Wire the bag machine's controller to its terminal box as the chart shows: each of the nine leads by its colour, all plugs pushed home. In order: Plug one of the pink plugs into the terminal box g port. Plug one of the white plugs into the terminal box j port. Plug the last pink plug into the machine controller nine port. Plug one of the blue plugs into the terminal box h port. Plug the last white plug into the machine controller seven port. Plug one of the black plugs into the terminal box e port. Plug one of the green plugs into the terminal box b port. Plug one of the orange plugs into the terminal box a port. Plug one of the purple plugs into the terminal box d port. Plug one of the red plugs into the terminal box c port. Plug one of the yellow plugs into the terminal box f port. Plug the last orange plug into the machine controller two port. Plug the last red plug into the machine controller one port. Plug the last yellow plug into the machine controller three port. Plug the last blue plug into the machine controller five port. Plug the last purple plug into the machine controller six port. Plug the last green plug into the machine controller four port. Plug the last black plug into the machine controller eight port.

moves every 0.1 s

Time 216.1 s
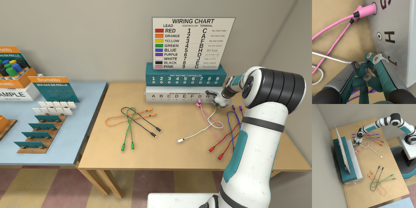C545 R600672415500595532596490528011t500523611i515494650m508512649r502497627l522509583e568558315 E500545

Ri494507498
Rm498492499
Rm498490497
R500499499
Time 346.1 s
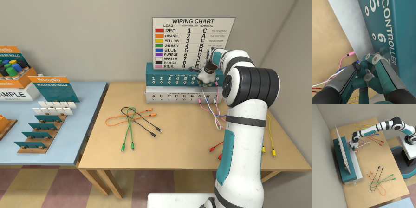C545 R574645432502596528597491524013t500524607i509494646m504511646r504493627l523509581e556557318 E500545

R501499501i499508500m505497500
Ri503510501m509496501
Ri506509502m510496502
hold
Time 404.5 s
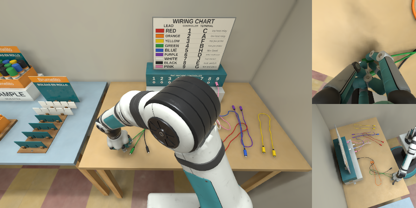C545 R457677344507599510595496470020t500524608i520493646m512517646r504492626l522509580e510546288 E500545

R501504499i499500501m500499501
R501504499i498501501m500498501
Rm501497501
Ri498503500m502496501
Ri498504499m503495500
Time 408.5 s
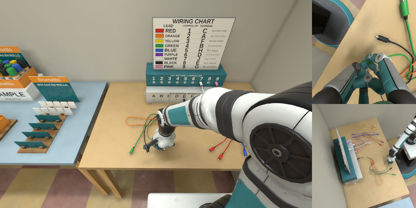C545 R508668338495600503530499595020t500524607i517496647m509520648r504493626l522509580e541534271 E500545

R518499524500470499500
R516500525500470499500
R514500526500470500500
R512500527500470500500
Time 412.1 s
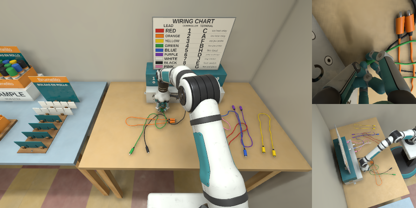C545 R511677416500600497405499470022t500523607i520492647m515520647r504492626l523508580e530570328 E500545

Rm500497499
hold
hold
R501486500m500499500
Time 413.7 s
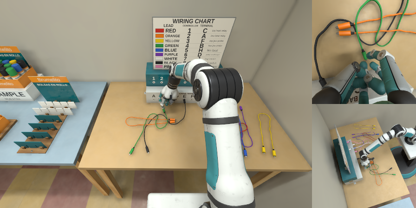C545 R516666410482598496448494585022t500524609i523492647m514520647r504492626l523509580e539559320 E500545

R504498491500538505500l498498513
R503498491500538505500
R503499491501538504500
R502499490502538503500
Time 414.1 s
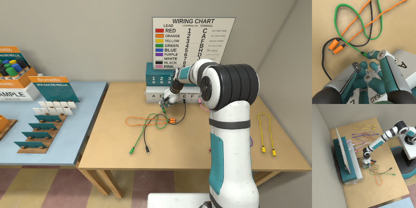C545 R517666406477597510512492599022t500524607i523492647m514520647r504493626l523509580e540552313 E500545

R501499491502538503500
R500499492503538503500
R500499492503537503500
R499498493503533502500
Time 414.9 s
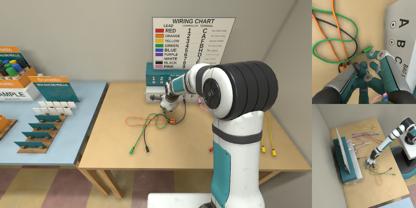C545 R517666402495594535590489542022t500524607i523492647m514520647r504493626l523509580e537545301 E500545

R499498497502522500500
R499499498502516500500
R500499498501509500500
hold
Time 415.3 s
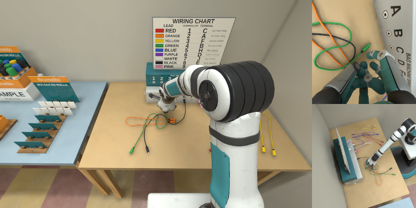C545 R517666401504593537598488518022t500524608i523492647m514520647r504493626l523509580e535545300 E500545

hold
hold
Ri494503500m496494500
hold
Ri494502500
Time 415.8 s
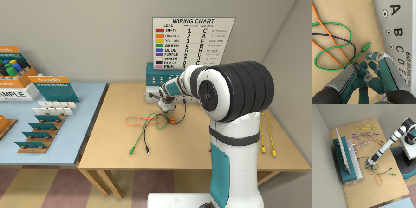C545 R517666401504593537598488518018t500524607i519494647m511515647r504493626l523509580e535545300 E500545

Ri494502500m496495500
Ri493502500m496495500
hold
Rm498497499
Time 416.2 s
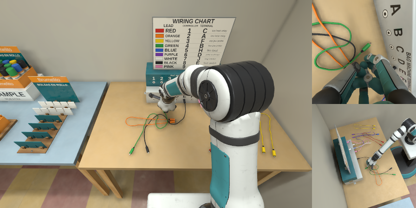C545 R517666401504593537598488518014t500524608i512496647m507511647r504493626l523509580e535545300 E500545

hold
hold
R500506500500495500500t500504493
R499514500500489500500t500504493
R498518500500486500500
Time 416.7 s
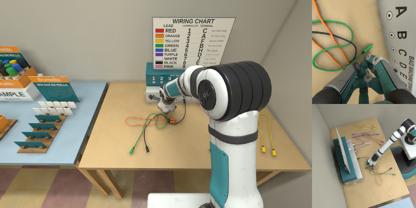C545 R516669402502593537596488525014t500524607i511496647m507510647r504493626l523509581e535546302 E500545

R498519500500486500500t500504493
R498516500501491500500
R500512500500496501500
R500507501t500503492r506493489
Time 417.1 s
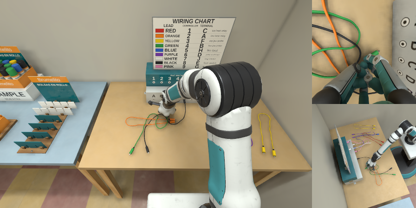C545 R515676402496593537591488539014t500524606i511496647m507510647r504493626l523510581e535548306 E500545

R501504501
R500503501i500502499m501499500
R500502501t500504493i501503498m502498500
R501502500t500504493i503503499
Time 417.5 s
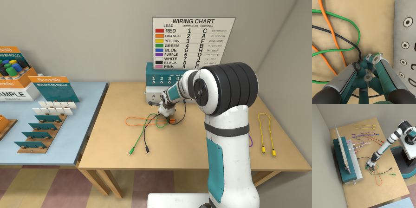C545 R515678403496593537591489539014t500524607i511496646m506510647r504493626l523509581e534549308 E500545

R501502499t500504493i503504499m503497500r506493489
R501502499m504497500
Rt500504492i501505501
R501502499500500500500i499506501
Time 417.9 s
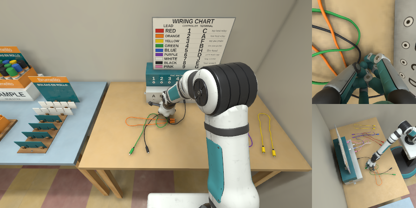C545 R515678403496593537591489539014t500524606i513496646m507510646r504493627l523509581e534549308 E500545

Ri495507499m503498501
Rt500504493i495506499
Rt500504493i494506498m502497500
R501502499i494505497m501496499
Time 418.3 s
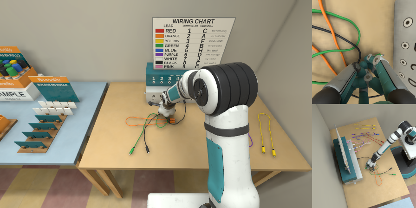C545 R515678403496593538591488539014t500524608i512497648m508511648r504492626l523509581e534549308 E500545

R501500499i494504496
R501497500t500504492i496503496m501494497
R501493500i498501498
R500489501i500501498
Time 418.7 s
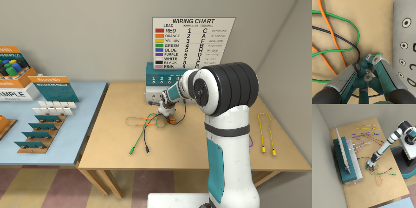C545 R515677403496593537591489539014t500524607i511496647m507510647r504493627l523509581e534549307 E500545

R500487501t500504493i501502498m502494497
R500487502i502503499
R500490502t500504493i502504499
R500493501i500506500m500496498
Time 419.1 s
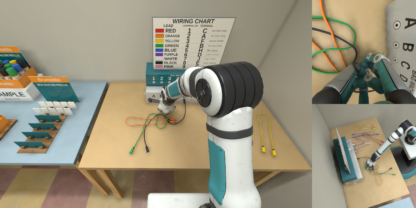C545 R514672404496593537591489539014t500524607i513494646m508509646r504493627l523509581e535548305 E500545

Rt500504492i499508500m499496499
hold
hold
hold
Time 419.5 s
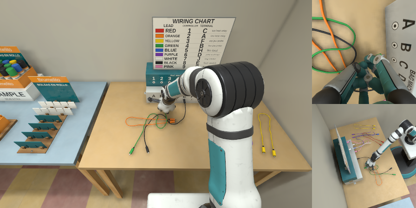C545 R514671404496593537591489539015t500524607i513497647m508511647r504493627l523509581e535547305 E500545

hold
hold
hold
R497501504501502500500
R494503509501504500500
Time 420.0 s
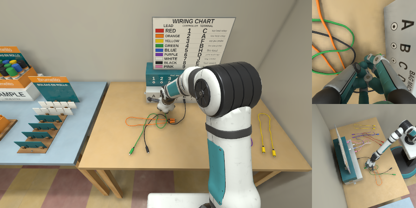C545 R513672406497593538592488537015t500524606i513497647m508511647r504493627l523509581e534548306 E500545

R492505513501505500500
R493505516501504500500
R496503514501502500500
R500500510
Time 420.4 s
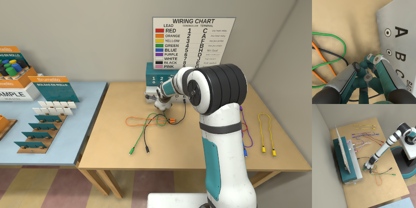C545 R511674412499592539594488533015t500524607i513497647m508511647r504493626l523509581e532552310 E500545

R501499505
hold
hold
hold
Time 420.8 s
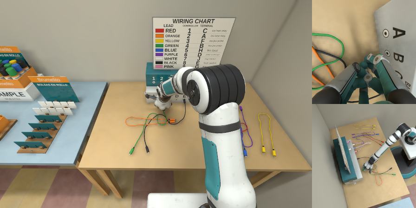C545 R511674413499592539594488533015t500524607i513497647m508511647r504493627l523509581e532553311 E500545

hold
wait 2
R499497502499502500500
R497495504497504500500
R498497502497503500500
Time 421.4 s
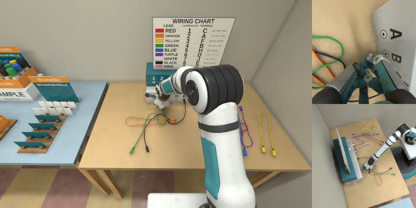C545 R510673414500593537595488530015t500524606i513497647m508511647r504493627l523509581e531553312 E500545

hold
hold
R501498499
hold
hold
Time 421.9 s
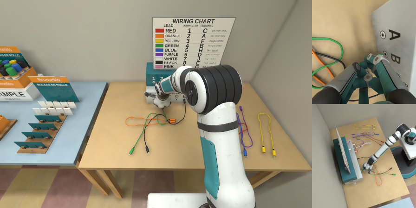C545 R510673414500593536595489529015t500524606i513497647m508511647r504493627l523509581e531554313 E500545

hold
R500498502498501500500
R500496503497502501500
R500497502
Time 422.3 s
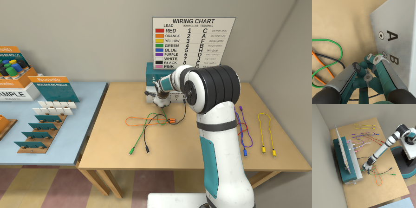C545 R509673415500594533595490528014t500524607i512497647m507511647r504493626l523509581e531554313 E500545

R501498500499500500500
hold
hold
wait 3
R500497500499501500500
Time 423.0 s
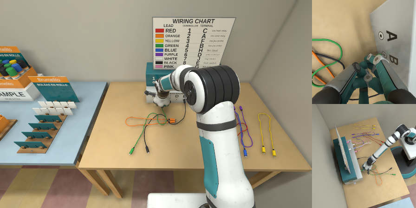C545 R509672415500595532595490528014t500524607i512497647m507511647r504493626l523509581e531555314 E500545

R500496500498502500500
R500495500498502500500
R500495500498502500500
R501495500
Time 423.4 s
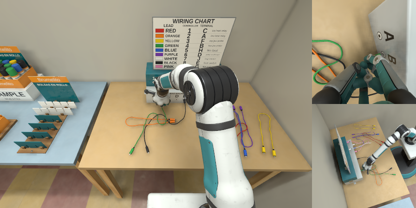C545 R509671415501596529596491526014t500524606i512497647m507511647r504493627l523509581e531555314 E500545

R501495501498501501500
R501494501498502501500
R500495501498502500500t500504493i500499499m501499500
R500496500t500504493m503498500
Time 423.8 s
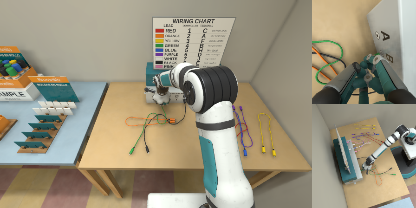C545 R509669416502597526597492524014t500524607i511496647m506510647r504492626l523509581e531556315 E500545

hold
Rm505497499
Rt500504492i500502500
Ri500504500
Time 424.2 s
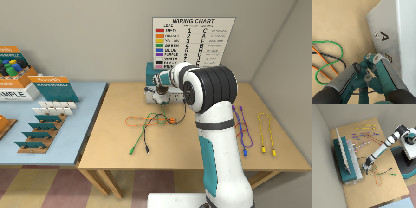C545 R509669416502597526597492524014t500524606i512494647m508510646r504493627l523509581e531556315 E500545

hold
hold
R501499501
R502499502
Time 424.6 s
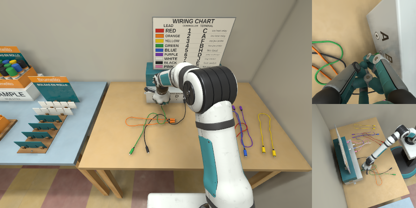C545 R509669416502597526597492524015t500524607i512495647m508511646r504492626l523509581e531556315 E500545

R502499502
R501499503i500502500m499499500
R501499503i501503500m499498501
R501499503i502505500m499497501
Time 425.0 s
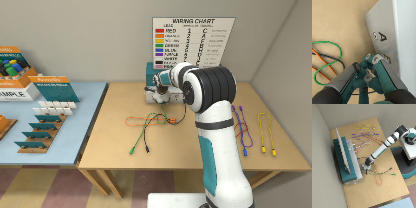C545 R509669417502597526597492524014t500524606i510495646m505511646r504493627l523509581e531557316 E500545

Rt500504493i505506501m501495501
Rt500504493i507508502m505495500
Ri509508503m508495500
Ri510508503m511497499
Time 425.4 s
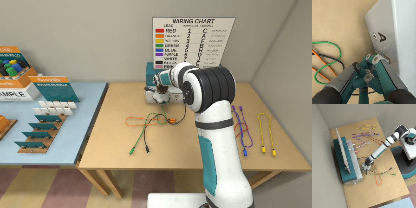C545 R509669417502597526597492524013t500524607i510495646m504510648r504493626l523509581e531557316 E500545

hold
hold
hold
hold
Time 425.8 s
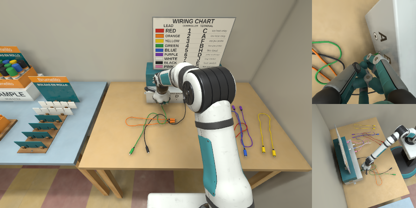C545 R509669417502597525597492524015t500524608i512496647m508512647r504492626l523509581e531557316 E500545

R501498503
hold
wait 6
Ri506498500m504505500
hold
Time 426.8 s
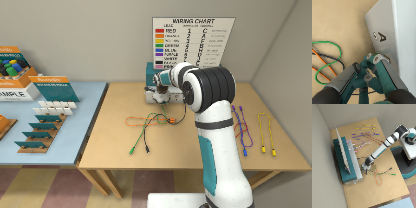C545 R509669418502597525597492524015t500524606i512495646m507513646r504493627l523509581e531557317 E500545

Rt500504492
R501499501i507500500m506504500
Ri507499500m506505500
Rt500504493i507498500m505505501
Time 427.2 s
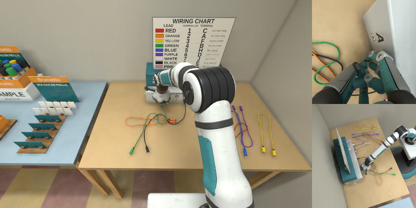C545 R509669418502597526597492524021t500524607i520494646m513518646r504493626l523509581e531557316 E500545

Ri506498501m503504501
Rt500504493
hold
hold
R501499494502497500500i501500500
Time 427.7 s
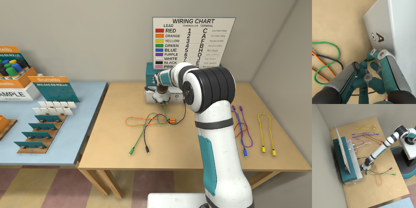C545 R509669418502597526597492524023t500524609i524492647m515521647r504492626l523509580e531557316 E500545

R501500489503495500500r507493489
R501503490504496500500l497498512
R501507494503498500500
R501506499503500500500
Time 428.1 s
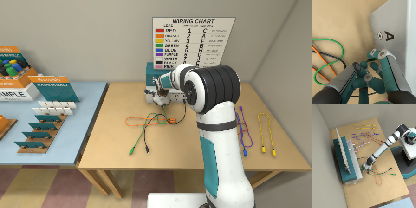C545 R509671415500595531595490529023t500524607i525492647m515521647r504493627l523509581e531554314 E500545

R501502503
R501500502
Rm501500500
Rm502500500
hold
Ri494502500m497494500
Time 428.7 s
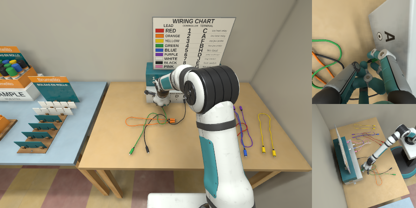C545 R509672416501595532595490528024t500524609i525492647m516521647r504492626l523509580e531555314 E500545

hold
Ri494502500
Ri494502500m496495500
Ri494502500m496495500
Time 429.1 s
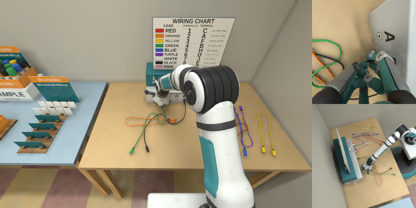C545 R509672416501595532595490528020t500524608i519494647m512517647r504492627l523509580e531555314 E500545

Ri494502500m496494500
Ri494502500m497494499
Ri494502499m498493500
Ri494503499m498493499
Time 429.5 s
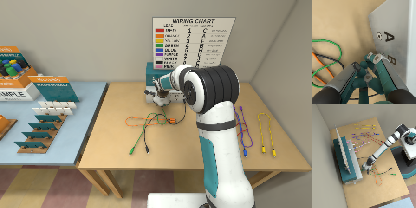C545 R509672416501595532595490528017t500524609i514495648m509513648r504492626l523509580e531555314 E500545

Ri494503499m499493499
Ri494504499m499492499
Rt500504492i494506498m499492498
Ri493507497m499491498
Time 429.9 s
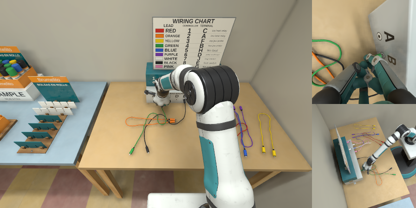C545 R509672416501595532595490528016t500524607i513495650m508512650r504492627l523509580e531555314 E500545

hold
R501498501
R501495504
R501494507
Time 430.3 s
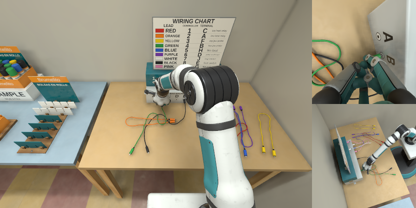C545 R509671417501595532595490528014t500524608i510495649m505511650r505492626l523509580e531555314 E500545

R501494509
R501495510
R501495511i500507499m506495500
R502496510t500504492i502508500m509497501
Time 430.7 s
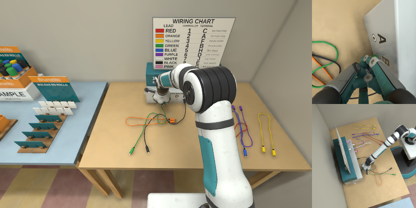C545 R509670420501595531595490528012t500524606i505493647m499508647r503491626l523509580e531557317 E500545

R502496508i504508501m510498502
Rt500504493i501509499m508495501r508494489
Rt500504493
Rt500504493
hold
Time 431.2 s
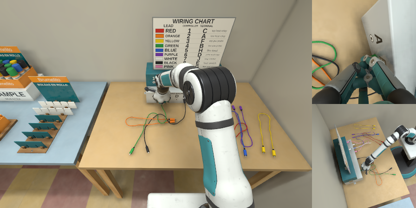C545 R509670420501595531595490528011t500524606i505492647m499507647r503491626l523509580e531557317 E500545

Rt500504492l498497512
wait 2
R501499500t500504493
R501499496t500504493r508494488
R501499494t500504493i500509499
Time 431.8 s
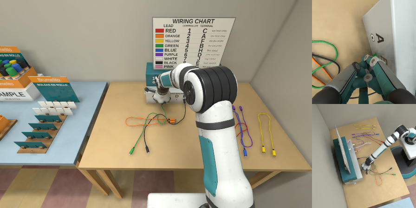C545 R509670419501595532595490528012t500524607i507494648m502508649r504492626l523509580e531556316 E500545

R501500493i498509498m505494499
R501500493t500504492i496508497m502493497r507493488
R501500494i493507496m500491496r507493489
Rm497490495
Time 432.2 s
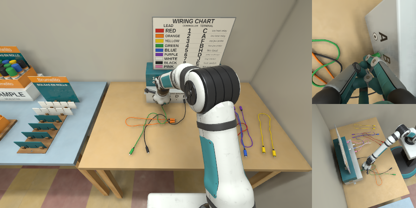C545 R509670417500595533595490528013t500524606i510496649m506509650r504492626l523509580e531555314 E500545

Rt500504493
R501500498500500500500t500504493i492506495
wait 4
Rt500504492i506498501m504505501
Rt500504493
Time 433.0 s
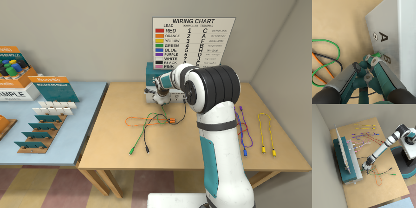C545 R509670417501595533595490528014t500524607i511496649m507510650r504492627l523509581e531555314 E500545

Ri507499501m504505501
Ri507499501m504505501
Ri504499500m501502499
R501498499t500504492i504498500m503503500
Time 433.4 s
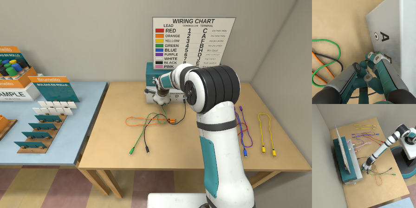C545 R509670417501595532595490528018t500524606i518494650m510515650r504492627l523509581e531555314 E500545

Ri503499499m502503500
Rm502503499
Ri502500499m502502499
Ri500500498
Rt500504493m500500498
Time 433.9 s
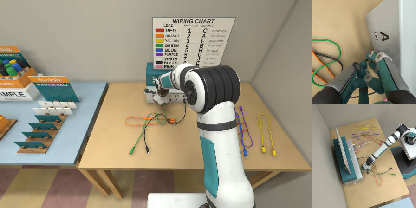C545 R510670417501595532595490528021t500524607i520493648m513518649r504492627l523509581e531555314 E500545

Rm499499498
R501497498t500504493
R501489492
R501479483499499500500
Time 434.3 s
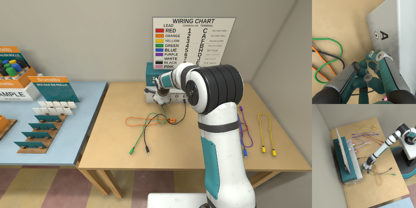C545 R510667414500595532595490528020t500524609i520494647m512516647r504491626l523509580e532553312 E500545

R503476472496494500500
R507480466494487500500
R513489473494478499500r507493488
R516496484494470499500r507493489
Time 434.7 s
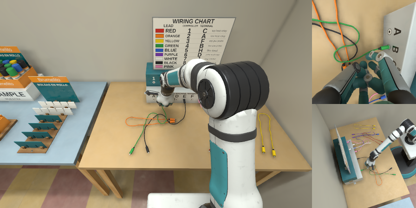C545 R513660403494597525585492552020t500524607i520493647m512516647r504492627l523509581e535546303 E500545

R518501492494466498500
R519502496495464498500
R518503497496463497500
R518503496496462496500
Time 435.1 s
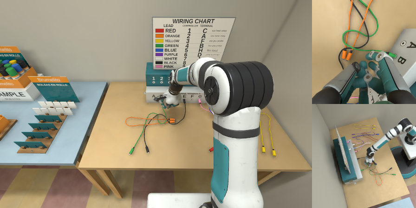C545 R520662400488599512545494589020t500524608i520493647m512517647r504491627l523509580e539547305 E500545

R517502497497462496500
R517502497497463496500
R515503497498466495500r507493488
R513503498499469496500
